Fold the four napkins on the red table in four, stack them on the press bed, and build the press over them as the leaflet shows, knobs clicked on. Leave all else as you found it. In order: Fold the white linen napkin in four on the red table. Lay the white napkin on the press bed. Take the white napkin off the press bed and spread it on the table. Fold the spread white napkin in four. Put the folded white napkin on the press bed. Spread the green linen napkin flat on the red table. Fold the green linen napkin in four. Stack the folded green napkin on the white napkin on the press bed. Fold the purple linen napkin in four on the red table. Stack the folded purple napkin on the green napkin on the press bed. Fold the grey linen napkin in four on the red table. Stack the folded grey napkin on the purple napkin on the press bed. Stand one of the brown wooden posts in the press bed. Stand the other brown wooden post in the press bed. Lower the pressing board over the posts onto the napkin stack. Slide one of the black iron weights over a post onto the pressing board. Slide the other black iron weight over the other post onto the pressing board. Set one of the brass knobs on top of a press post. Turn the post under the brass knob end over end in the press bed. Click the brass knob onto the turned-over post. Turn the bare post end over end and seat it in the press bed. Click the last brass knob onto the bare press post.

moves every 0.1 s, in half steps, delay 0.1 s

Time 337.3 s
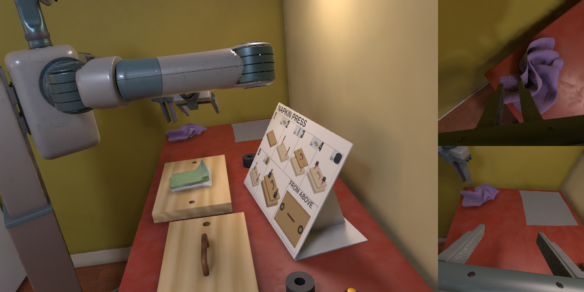C521 R474592576511562578599500486109e517535457 L425626672509597520590500456027e336538662

hold
hold
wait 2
L496504501
L496512506
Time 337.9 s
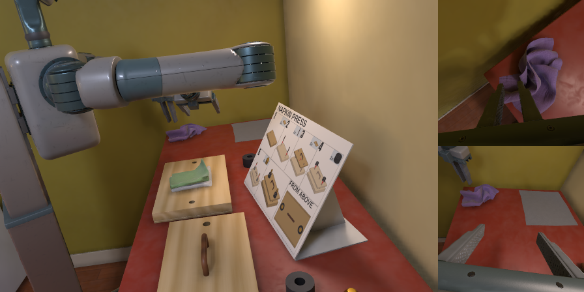C521 R474592576511562578599500486109e517535457 L425625672509597520590500456027e336538662

L493524511
L494532515499498498500
L494536515e506508500
L494538513
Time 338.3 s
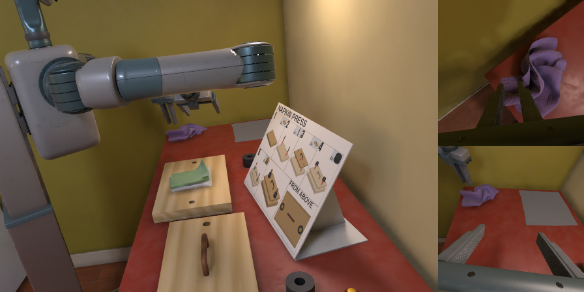C521 R474592576511562578599500486109e517535457 L425630674510597520590500456027e336540662

L497538510
L496540508
L500538506
L499536504
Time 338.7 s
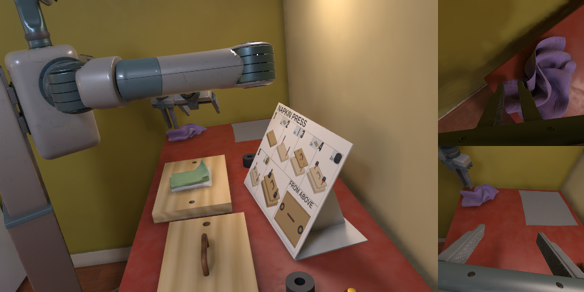C521 R474592576511562578599500486109e517535457 L424636676510598520590500456027e337542662

L499528503
L497520499
R499498496 L497512499
hold
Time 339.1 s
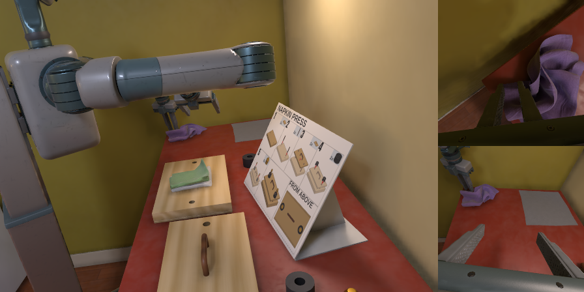C521 R474592576511562578599500486109e517535457 L424642676510598520590500456027e338544662

hold
hold
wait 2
L501500497
L501502497
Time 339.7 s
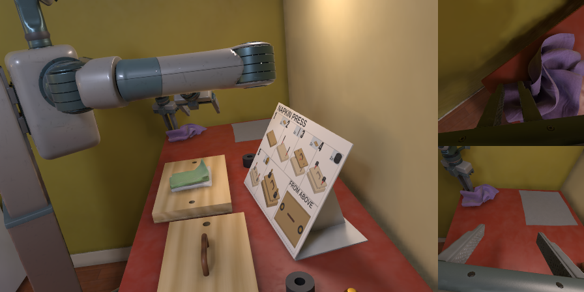C521 R474592576511562578599500486109e517535457 L424642677510597520590500456027e338544662

L499504498
L500504500
L500504500
L500504500
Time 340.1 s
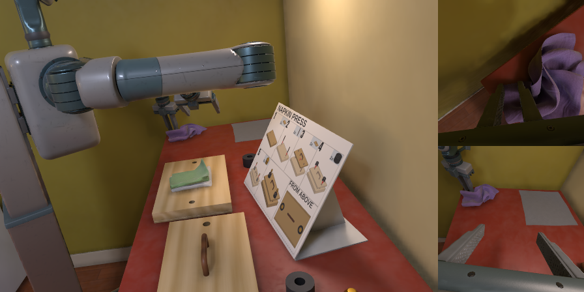C521 R474592576511562578599500486109e517535457 L424643677510597520590500457027e338545662

L499506498500500500497
L499504498500500500493
hold
hold
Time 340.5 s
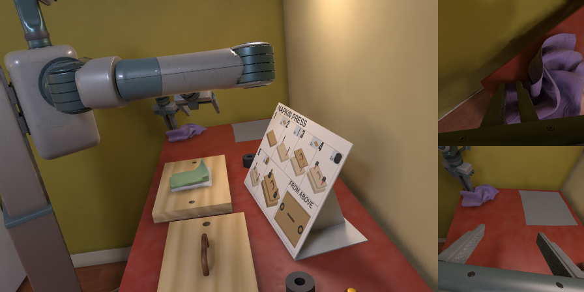C521 R474592576511562578599500486109e517535457 L424643677510597520590500457021e339545662

hold
L499504496500500500495
hold
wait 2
L499502496500500500495
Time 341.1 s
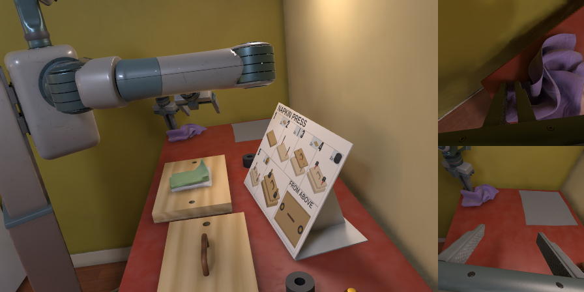C521 R474592576511562578599500486109e517535457 L424643677510597520590500457016e339545662

hold
L499504496
hold
L499504496500502500494
L499504496500502500494
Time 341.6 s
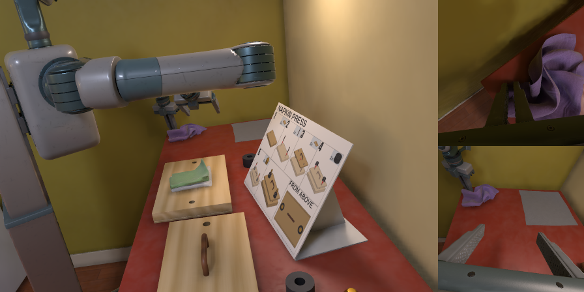C521 R474592576511562578599500486109e517535457 L424643677510597520590500457002e339545662

hold
L499504498500500500500
hold
hold
hold
hold
hold
hold
hold
hold
hold
hold
hold
hold
hold
hold
hold
hold
L499502496
hold
L499504496
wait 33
L499496498
L499492496
L499484496
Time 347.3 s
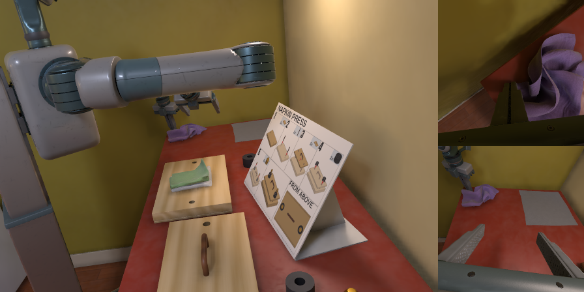C521 R474592576511562578599500486109e517535457 L424643677510597520590500456001e339545662

L499476496
R499498496 L499470496
L499468496500500500495
L499470496
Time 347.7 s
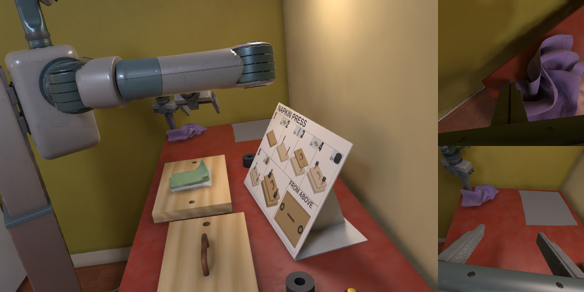C521 R474592576511562578599500486109e517535457 L424640677510597520590500456000e337543662

hold
L499488496
hold
hold
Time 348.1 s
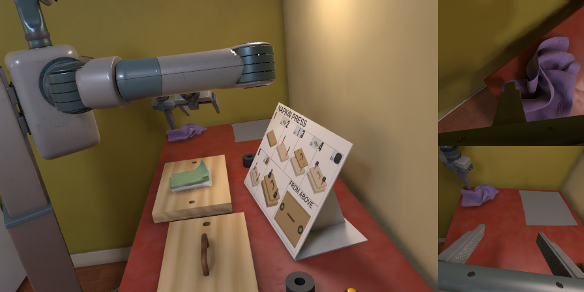C521 R474592576511562578599500486109e517535457 L424637677510598520590500456000e337542662

L499498498498500501510
L499498498496500501519
L502498499494498502500
L502498499493498504512
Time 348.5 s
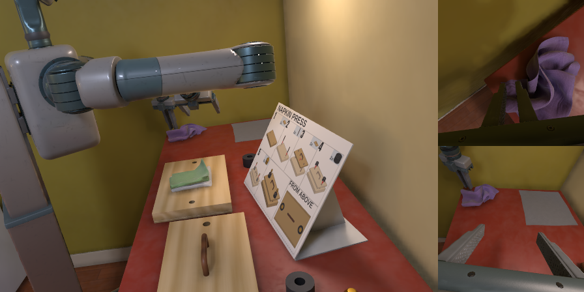C521 R474592576511562578599500486109e517535457 L424637677509598519590500456019e337542662

L502500499491498505500
L501500497491498505509
L499502496491498505500
L499502496
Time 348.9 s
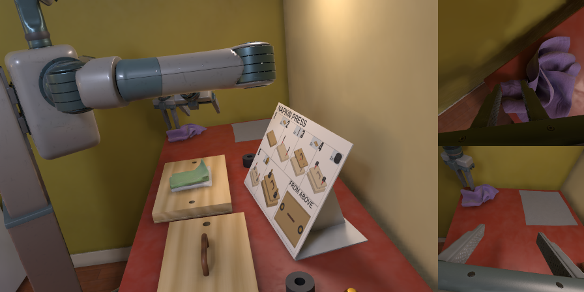C521 R474592576511562578599500486109e517535457 L424637677507599514591500458040e339543662

L499506496494500502500
L499510498
L499516498
L499518498
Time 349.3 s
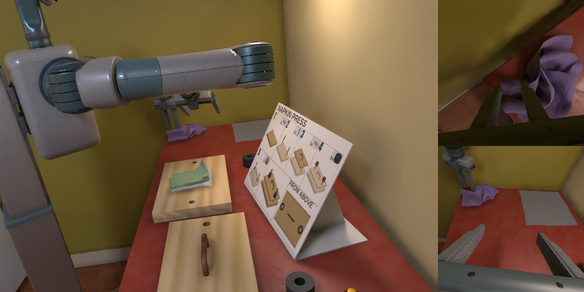C521 R474592576511562578599500486109e517535457 L424639677505599511591500458040e340543662

L499516498
L499512498
hold
hold
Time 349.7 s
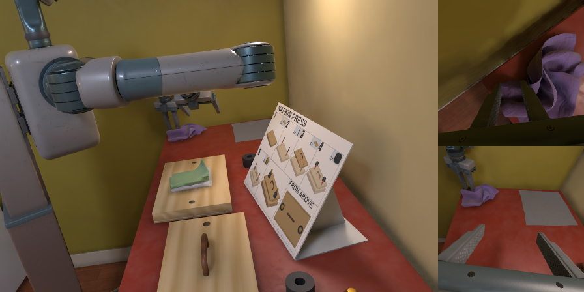C521 R474592576511562578599500486109e517535457 L424642677505599510591500458040e341545662

hold
hold
L499500496
L499502498
L499504498
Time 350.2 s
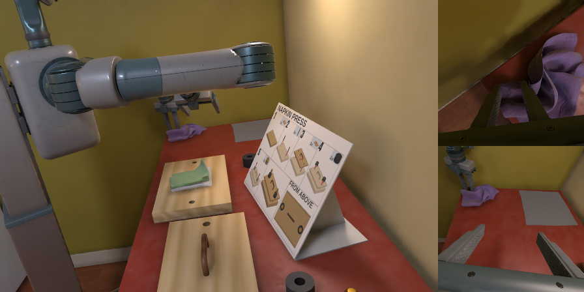C521 R474592576511562578599500486109e517535457 L424642677505599511591500458040e341545662

L499506498
L499506498
L499506498
L501506497
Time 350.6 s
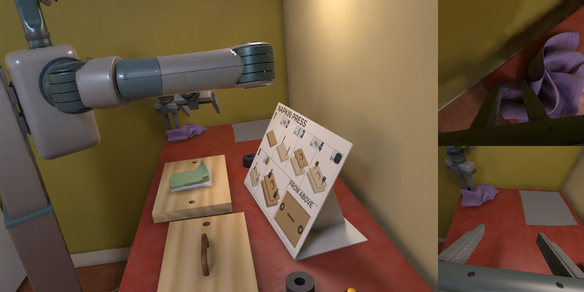C521 R474592576511562578599500486109e517535457 L424644677505599511591500458040e341545662

hold
L499506498502500499493
hold
L499504498
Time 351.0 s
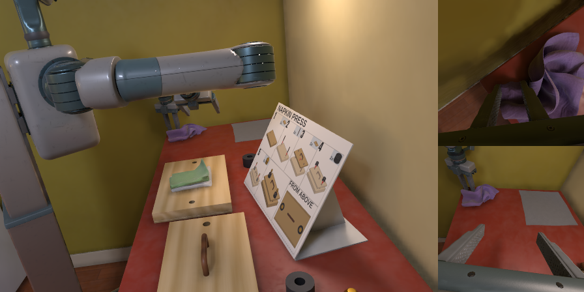C521 R474592576511562578599500486109e517535457 L424644677505599511591500458033e342546662

L499504498500500500500
L499504498500500500496
hold
hold
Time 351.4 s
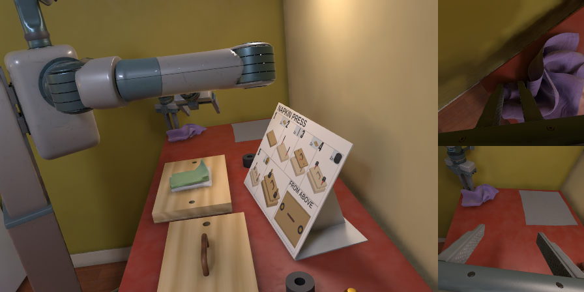C521 R474592576511562578599500486109e517535457 L424644677505599511591500458029e342546662

hold
L499506498500500500494
hold
L499504496
hold
L499504498500500500495
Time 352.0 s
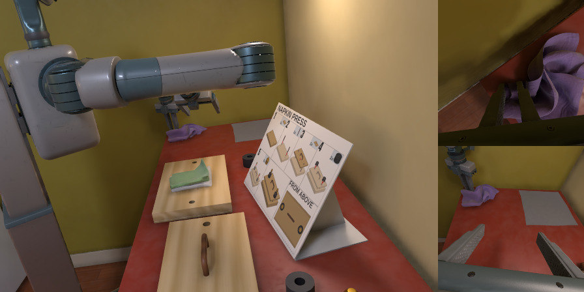C521 R474592576511562578599500486109e517535457 L424644677505599511591500458023e342546662

hold
hold
hold
L499504496500500500495
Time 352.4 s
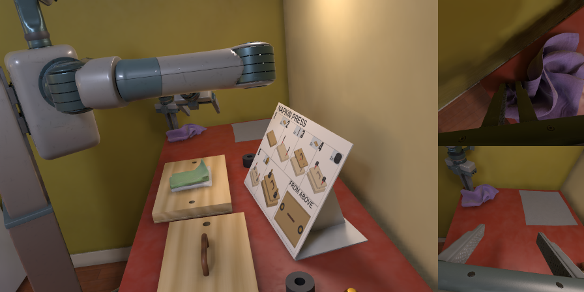C521 R474592576511562578599500486109e517535457 L424644677505599511591500458019e342546662

hold
L499506496
hold
L499504496500500500493
L497504497500500500493
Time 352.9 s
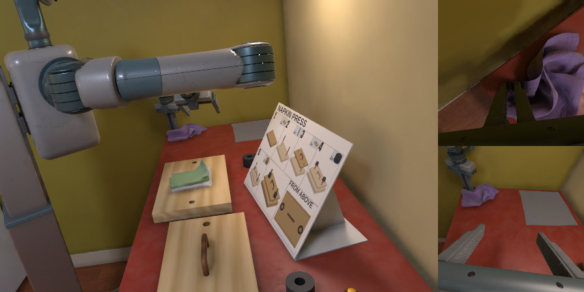C521 R474592576511562578599500486109e517535457 L424644677505599511591500458005e342546662

L499504498500500500495
L499506498
hold
L499504496
hold
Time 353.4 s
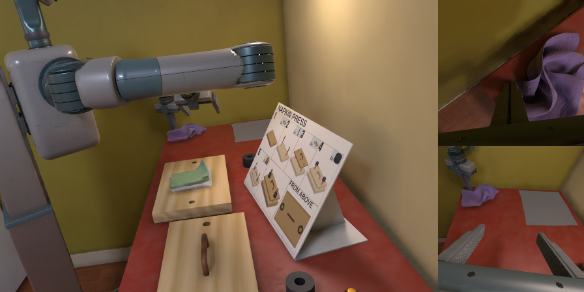C521 R474592576511562578599500486109e517535457 L424644677505599511591500458002e342546662

hold
hold
L499506496
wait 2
L501488496
L502474493
L506450492
L506432487
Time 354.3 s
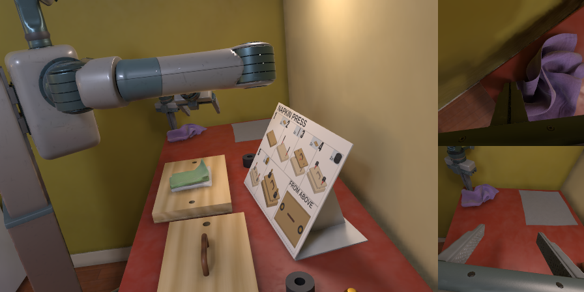C521 R475592576511562578599500486109e517535457 L425641676505599511591500458002e341545662

L510422486
L512418485498498501500
L516418486
L518420485496496501500e518468502
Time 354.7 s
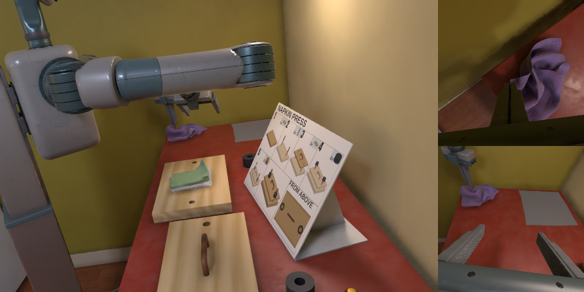C521 R474592576511562578599500486109e517535457 L427628675505599510591500458002e341540662

L522420484496496501500
L523420481496496501500
L523420481496496501500
L525420481496496501500
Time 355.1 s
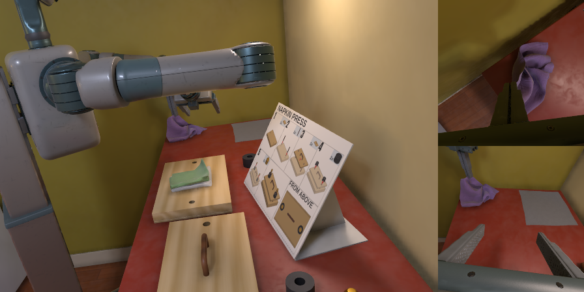C521 R474592576511562578599500486109e517535457 L431615672504600509592499460002e343535662

L524422479496496501500
L524422479497496503500
L524422477497494503500
L524420477496494501500e533464497
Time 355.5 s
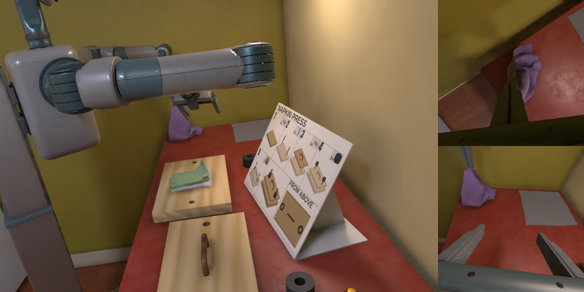C521 R474592576511562578599500486109e517535457 L435602669503600506593500463002e347531662

L523420475496492501500
L521420476496492501500
L521420474496492501500
L522420471496492501500
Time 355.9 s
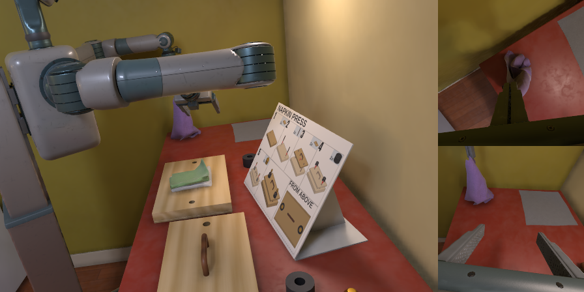C521 R474592576511562578599500486109e517535457 L439590666502600504594499467002e352525662

L521420469496492501500
L522422467496492501500
L522424467496492501500
L522424465498492501500
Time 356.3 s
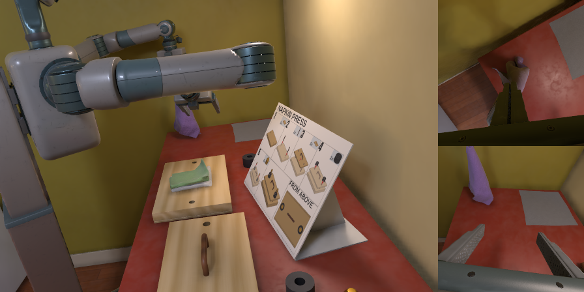C521 R474592576511562578599500486109e517535457 L443577661501600502596499471002e357520661

L524428464498492501500
L525430462498490501500e540464488
L524434460496490501500e544464487
L526436459496490501500e543462485
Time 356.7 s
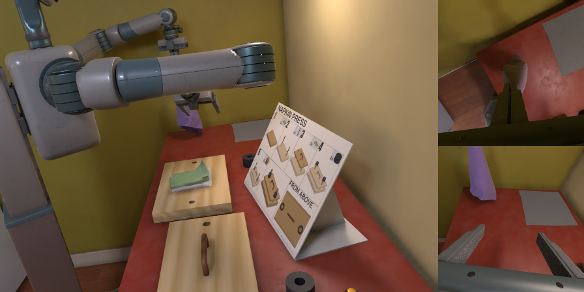C521 R474592576511562578599500486109e517535457 L447565655501600501597499476002e362514659

L527440457498490501500
L529442454500490500500
L529444450500490500500
L530446445500490500500
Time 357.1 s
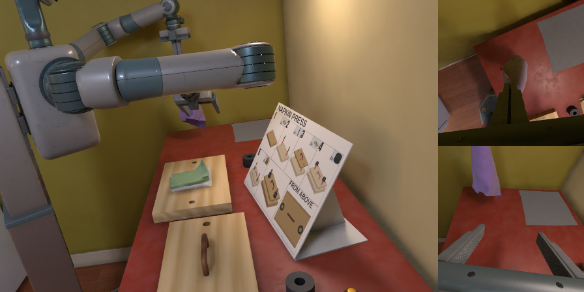C521 R475592576511562578599500486109e517535457 L452556648500600500598500482002e369508657

L531448443500488500500
L532450438500488500500
L534450438500488500500e548460473
L535452435500490500500e543444466
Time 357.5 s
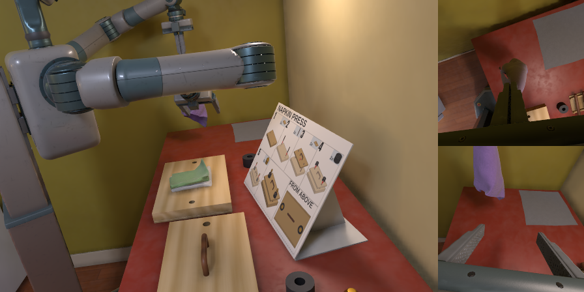C521 R475592576511562578599500486109e517535457 L457548639500600500599500488002e376503653

L533458436500490500500e541448467
L528462440500492500500e538460470
L523470450499492498500e534472476
L519478462e530482481
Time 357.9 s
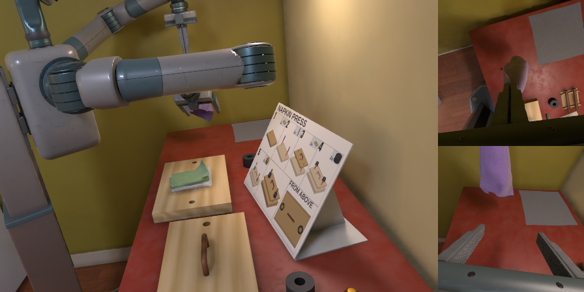C521 R475592576511562578599500486109e517535457 L462542629500600500600500493002e382495648

L511486477
L504492488500498500500
hold
L497498497
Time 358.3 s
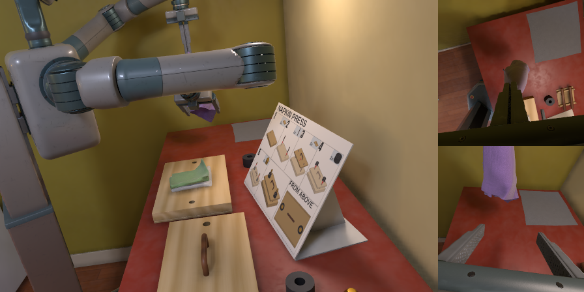C521 R475592576511562578599500486109e517535457 L464540627500600500600500495002e384494647

hold
hold
hold
hold
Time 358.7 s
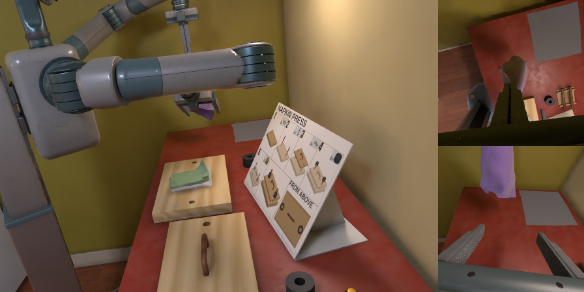C521 R475592576511562578599500486109e517535457 L464540626500600500600500495002e384494647

hold
hold
hold
L497498499
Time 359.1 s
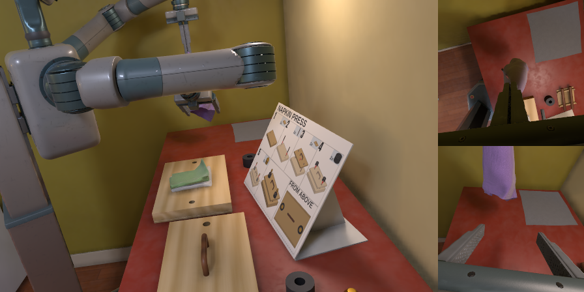C521 R475592576511562578599500486109e517535457 L464540626500600500600500495002e384494647

hold
hold
L497500499
hold
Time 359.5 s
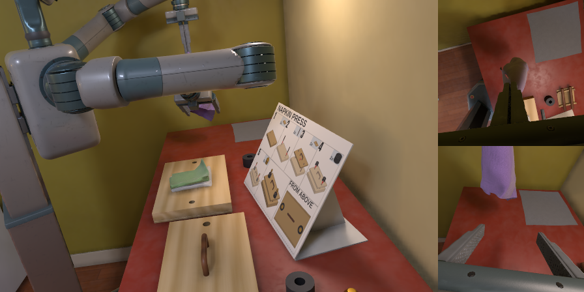C521 R475592576511562578599500486109e517535457 L464540626500600500600500495002e384494647

hold
L497498499
hold
hold
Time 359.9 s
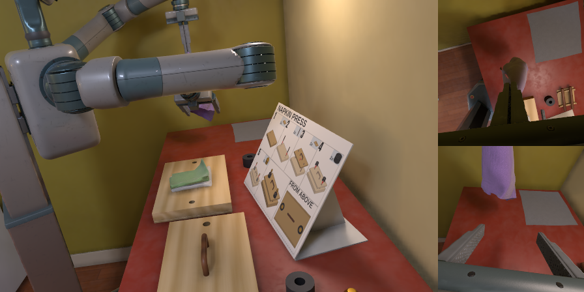C521 R475592576511562578599500486109e517535457 L464540627500600500600500495002e383494647

hold
hold
hold
hold
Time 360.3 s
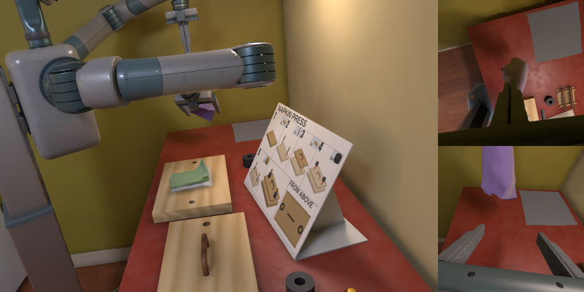C521 R475592576511562578599500486109e517535457 L464540627500600500600500495002e383494647

hold
hold
hold
hold
